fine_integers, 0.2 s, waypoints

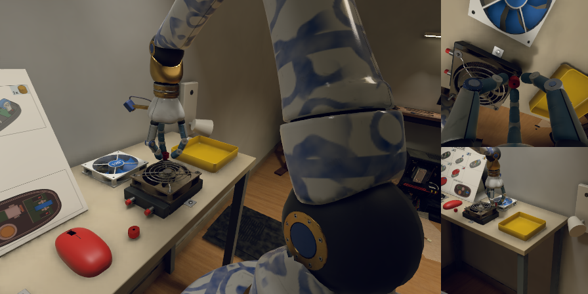R 417 -292 77, 0 -1 -100, -23 -97 1, 27, tips 0 -21 146, 18 11 147, -19 11 147. Base. Camera 132 204 342, 25 -89 -38, -94 -31 11
41714,-29153,7708,31119,-3692,-31,2690,0,-2115,14612,1849,1097,14685,-1879,1085,14688,0,0,0

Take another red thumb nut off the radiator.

41639,-29084,7591,29161,-11496,-62,1945,0,-1715,14712,1349,797,14685,-1379,785,14688,17,-15,0
